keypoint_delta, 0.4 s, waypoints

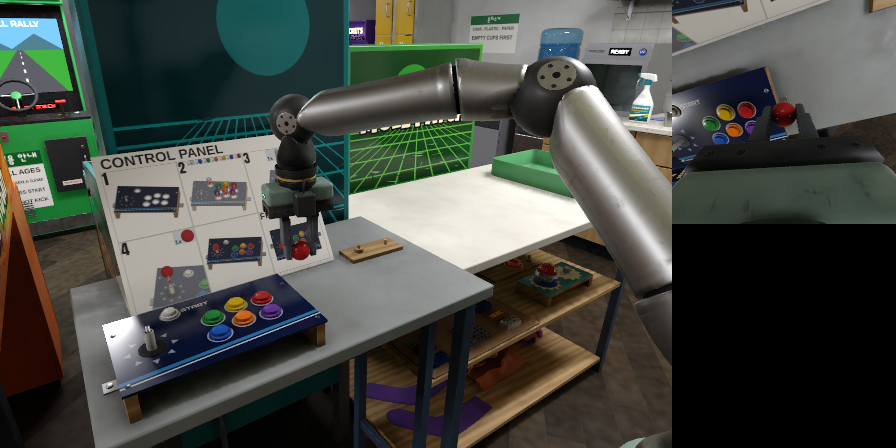R -66 337 700, 0 100 0, 93 0 38, 33. Base. Camera 456, 0 38 92, 100 1 0

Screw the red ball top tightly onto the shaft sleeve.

R391487403532500509467500492 B500500500
